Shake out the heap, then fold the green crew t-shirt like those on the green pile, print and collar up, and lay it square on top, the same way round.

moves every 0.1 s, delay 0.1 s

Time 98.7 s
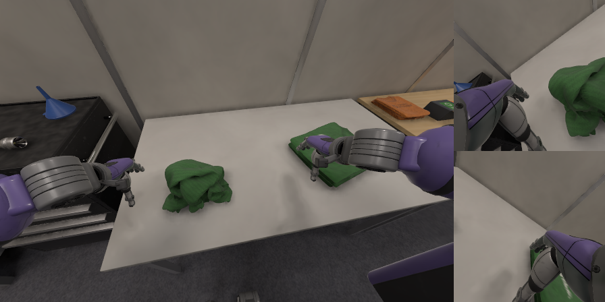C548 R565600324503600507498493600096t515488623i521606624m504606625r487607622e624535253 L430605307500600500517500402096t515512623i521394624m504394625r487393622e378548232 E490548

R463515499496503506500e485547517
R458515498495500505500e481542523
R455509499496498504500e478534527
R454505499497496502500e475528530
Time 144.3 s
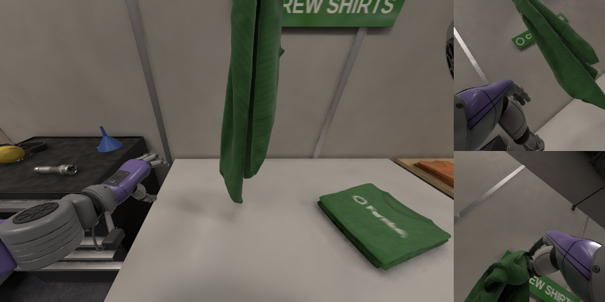C532 R519444352500553585499415553000t518555620i522571626m505538620r488553622e566497287 L452576328516577562480564426080t515500624i521406626m504406625r487406621e376547239 E500532

hold
hold
hold
hold
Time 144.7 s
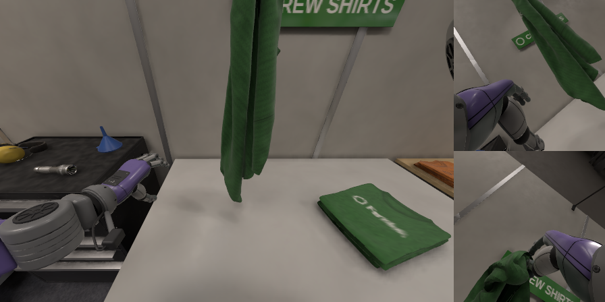C532 R519444352500553585499415553000t518555620i522571626m505538620r488553622e566497287 L452576328516577562480564426080t515500624i521406626m504406625r487406621e376547239 E500532

hold
hold
hold
hold
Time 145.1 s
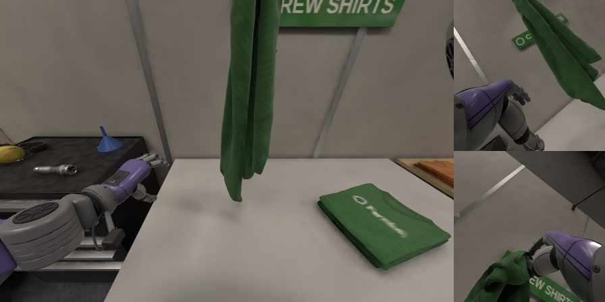C532 R519444352500553585499415553000t518555620i522571626m505538620r488553622e566497287 L452576328516577562480564426080t515500624i521406626m504406625r487406621e376547239 E500532

hold
hold
hold
hold
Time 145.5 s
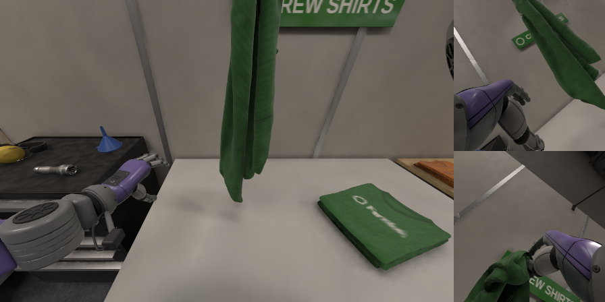C532 R519444352500553585499415553000t518555620i522571626m505538620r488553622e566497287 L452576328516577562480564426080t515500624i521406626m504406625r487406621e376547239 E500532

hold
hold
hold
hold
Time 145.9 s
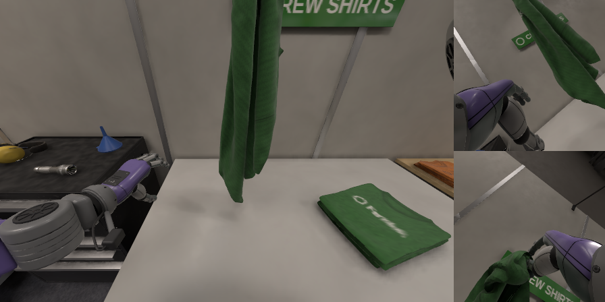C532 R519444352500553585499415553000t518555620i522571626m505538620r488553622e566497287 L452576328516577562480564426080t515500624i521406626m504406625r487406621e376547239 E500532

hold
hold
hold
hold
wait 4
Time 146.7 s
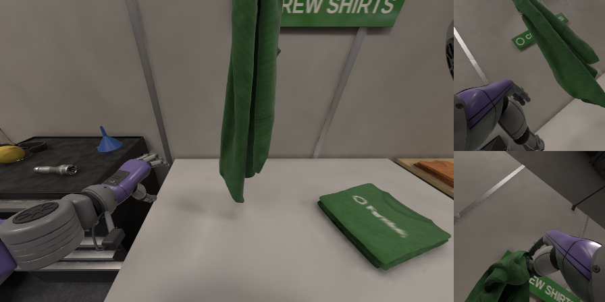C532 R519444352500553585499415553000t518555620i522571626m505538620r488553622e566497287 L452576328516577562480564426080t515500624i521406626m504406625r487406621e376547239 E500532

hold
hold
hold
hold
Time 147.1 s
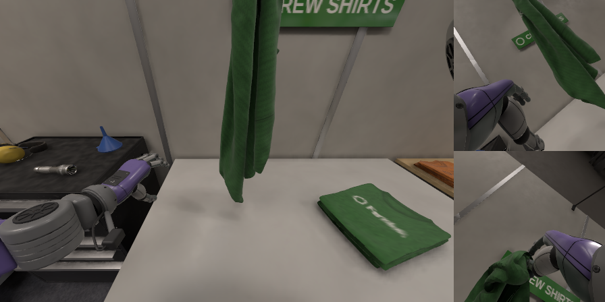C532 R519444352500553585499415553000t518555620i522571626m505538620r488553622e566497287 L452576328516577562480564426080t515500624i521406626m504406625r487406621e376547239 E500532

hold
hold
hold
hold
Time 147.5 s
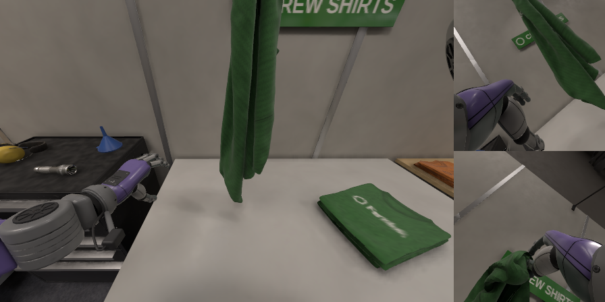C532 R519444352500553585499415553000t518555620i522571626m505538620r488553622e566497287 L452576328516577562480564426080t515500624i521406626m504406625r487406621e376547239 E500532

hold
hold
hold
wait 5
L507501504501501503500t500497500i500503500m500503500r500504500
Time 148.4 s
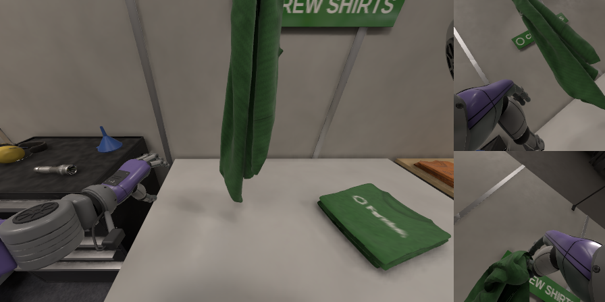C532 R519444352500553585499415553000t518555620i522571626m505538620r488553622e566497287 L452576328516577562480564426080t515500624i521406626m504406625r487406621e376547239 E500532

L515502509503502507500t500492500i500508500m500509500r500510500
L523502513504503511500t500489500i500512500m500512500r500513500
L527502514505504514500t500489500i500511500m500512500r500513500
L530502513506504515500t500490500i500511500m500511500r500505500
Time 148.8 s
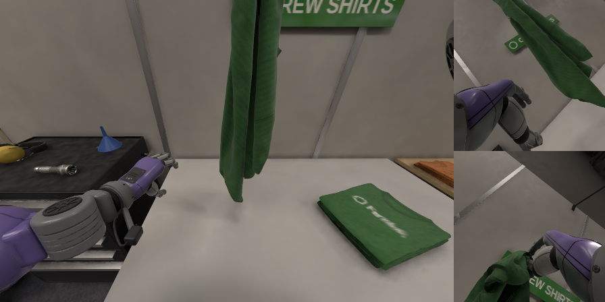C532 R519444352500553585499415553000t518555620i522571626m505538620r488553622e567497287 L459577332510575565470564430060t515491625i521416626m504416625r487417621e379552246 E500532

L531502511507504515500t500492500i500505500m500505500r500505500e521516535
L530501508507504515500t500498500i500504500m500504500
L531500505506504515500t500497500
L530501501505504515500t500497500i500504500m500502500
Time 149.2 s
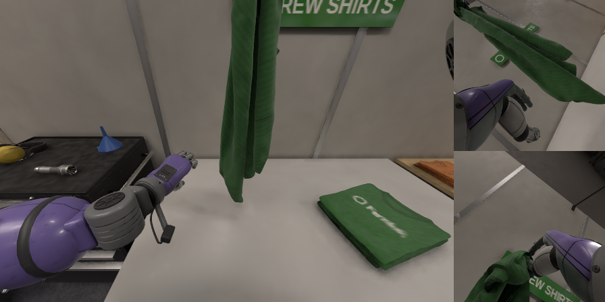C532 R519444352500553585499415553000t518555620i522571626m505538620r488553622e566497287 L471578337497570572452562438045t515484625i521424626m504424625r487424621e387560261 E500532

L530500498506505515500t500499500i500501500
L529499496506504515500t500499500i500499500
L530498494506504515500m500499500e525503526
L530497492506504515500
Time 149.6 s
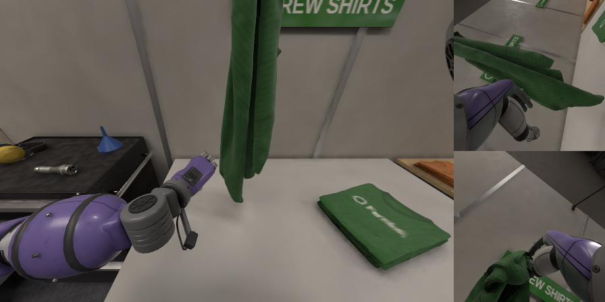C532 R519444352500553585499415553000t518555620i522571626m505538620r488553622e567497287 L485577336486560579433553448041t515482625i521425626m504425625r487424621e400564275 E500532

L529497492506504515500
L530497491506504515500
L530497492506504515500
L530496493506504515500e531495521
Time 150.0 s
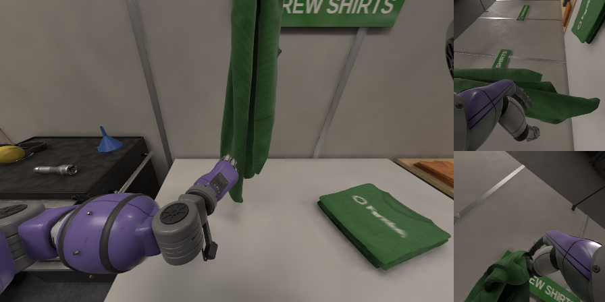C532 R519444352500553585499415553000t518555620i522571626m505538620r488553622e567497287 L498575333479548585420540457042t515481625i521424626m504424625r487424621e413566284 E500532

L531496494505505515500e532492520
L532496495505505515500e534493519
L531497495505504515500e534494517
L531496496506504515500e535492515
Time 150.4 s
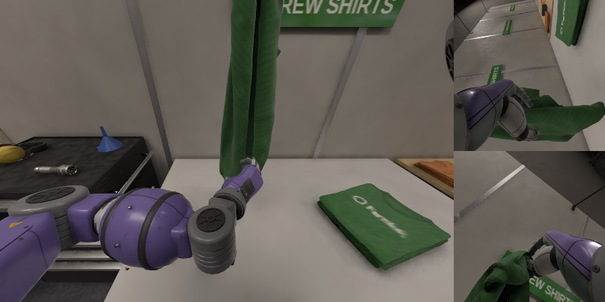C532 R519444352500553585499415553000t518555620i522571626m505538620r488553622e567497287 L509573331475538589411526464042t515481625i521424626m504424625r487424621e424563291 E500532

L532496496506504515500e535490513
L533496496506504515500e535489511
L532496497505504514500e534488509
L526496498504504511500
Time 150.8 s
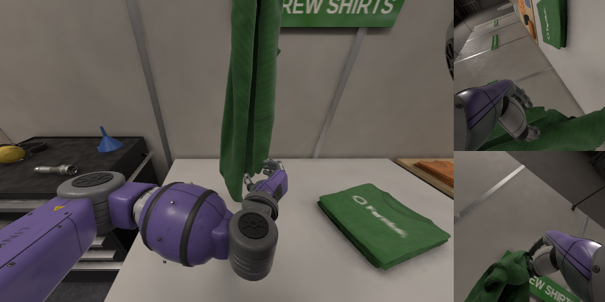C532 R519444352500553585499415553000t518555620i522571626m505538620r488553622e567497287 L524571329473522594404506471042t515481625i521424626m504424625r487424621e443558297 E500532

L518497499503503508500
L508498499
hold
L500500500500500500500
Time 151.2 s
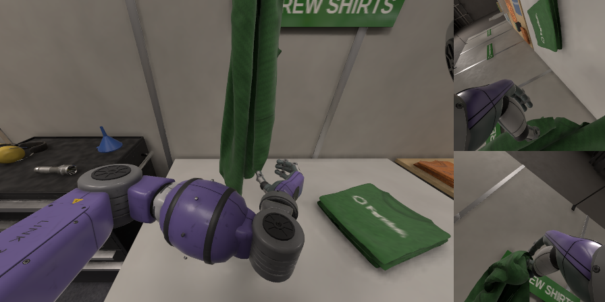C532 R519444352500553585499415553000t518555620i522571626m505538620r488553622e567497287 L529570329474517595403500474042t515481625i521424626m504424625r487424621e448556298 E500532

hold
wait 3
L499501504
L498502509
L497503514
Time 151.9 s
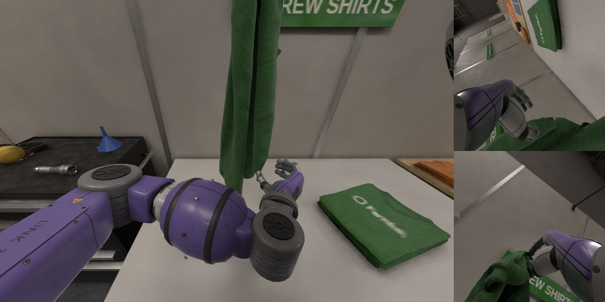C532 R519444352500553585499415553000t518555620i522571626m505538620r488553622e567497287 L529570330474517595403500474042t515481625i521424626m504424625r487424621e447556298 E500532

L496504517
L496504518
L496504519
L497504519e493496500
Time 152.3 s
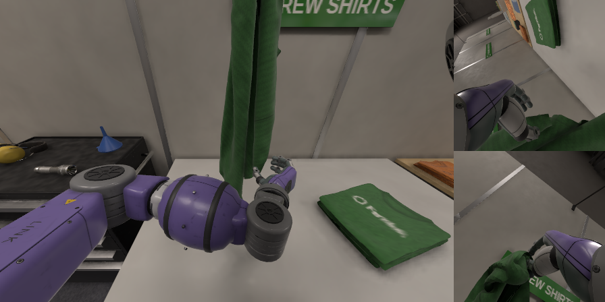C532 R519444352500553585499415553000t518555620i522571626m505538620r488553622e567497287 L528571336474517595404500474042t515481625i521424626m504424625r487424621e444557298 E500532

L497503518
L497502514
L498502509
L499501505
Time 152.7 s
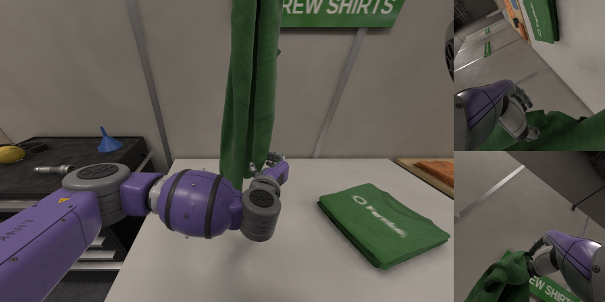C532 R519444352500553585499415553000t518555620i522571626m505538620r488553622e567497287 L526573344474517595404500474042t515481625i521424626m504424625r487424621e442556298 E500532

hold
hold
hold
hold
hold
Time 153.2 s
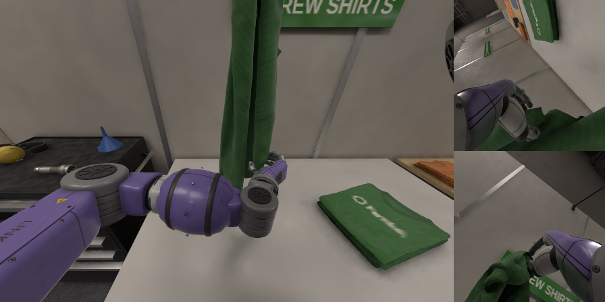C532 R519444352500553585499415553000t518555620i522571626m505538620r488553622e567497287 L526573345474517595403500474042t515481625i521424626m504424625r487424621e442556298 E500532

hold
Lt500495500i500506500m500505500r500505500
hold
Lt500495500i500506500m500505500r500505500
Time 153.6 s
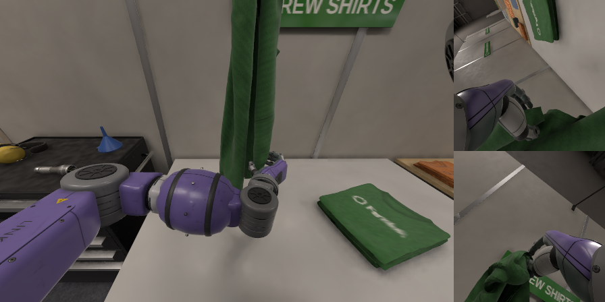C532 R519444352500553585499415553000t518555620i522571626m505538620r488553622e567497287 L526573345474517595403500474034t515478625i521429626m504428625r487428621e442556298 E500532

Lt500495500i500506500m500505500r500504500
Lt500495500i500506500m500505500r500504500
Lt500495500i500506500m500505500r500504500
Lt500495500i500506500m500505500r500504500
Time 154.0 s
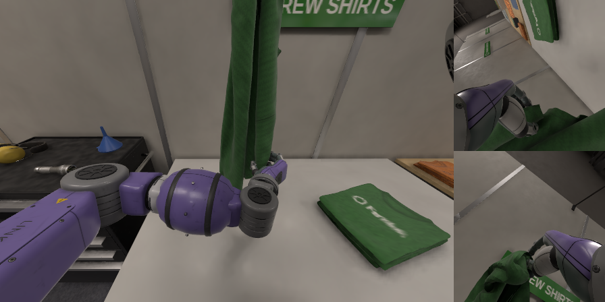C532 R519444352500553585499415553000t518555620i522571626m505538620r488553622e567497287 L526573345474517595403500474022t515472625i521436626m504434625r487433621e442556298 E500532

Lt500495500i500506500m500505500r500504500
Lt500495500i500506500m500505500r500504500
Lt500495500i500506500m500505500r500504500
Lt500495500i500507500m500505500r500504500
